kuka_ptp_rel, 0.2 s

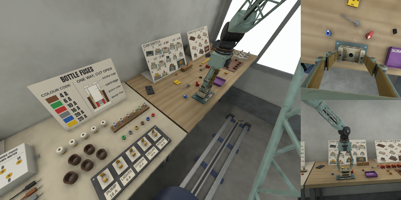R joints -5 32 100 0 48 -58, 787 70 102, 0 0 -100, 89 -45 0, 99. Torso joints 22. Base. Camera 55 238 602, 65 24 -72, 35 -94 0

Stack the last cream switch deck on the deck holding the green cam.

PTP_REL {A1 0.00, A2 0.23, A3 0.20, A4 0.00, A5 -0.43, A6 -0.01}
GRIP(93.5)
